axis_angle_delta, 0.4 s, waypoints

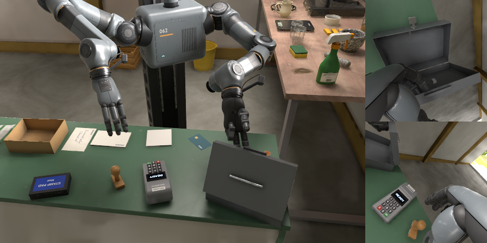R 508 -368 198, 0 0 -100, 100 0 0, 96, tips 17 -13 122, 29 106 123, 6 107 125, -18 107 121. L 779 -67 223, 93 -35 7, -6 3 100, 58, tips 17 -13 124, 27 -86 125, 6 -89 125, -13 -41 63. Camera 1315 -459 766, -75 29 -60, 38 92 -3

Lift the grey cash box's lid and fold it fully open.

right position: 0.0 0.0 0.0
left position: 0.4 -0.6 -0.8; rotation: 0.07 -1.00 -0.02 0.7; gripper: 4.9; thumb: 0.0 -0.5 -0.1; index: 0.0 0.5 -0.1; middle: 0.0 0.6 0.0; ring: 0.0 -0.1 -0.4
